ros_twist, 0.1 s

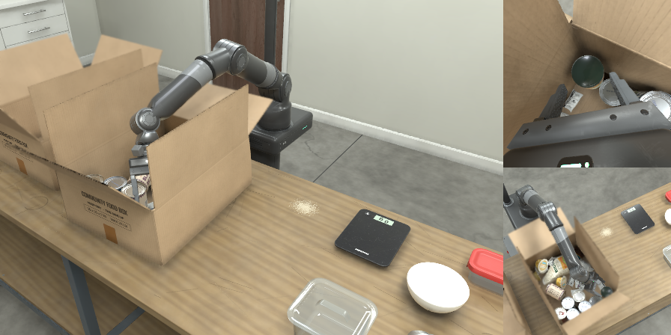R 177 -838 164, 46 -41 -79, -68 -73 -1, 82. Camera 981 -1511 920, -48 69 -54, 82 57 1

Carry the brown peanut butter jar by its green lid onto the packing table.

twist: {linear: {x: 0.041, y: -0.044, z: -0.078}, angular: {x: 0.00, y: 0.00, z: 0.00}}
gripper: {position: 0.082}
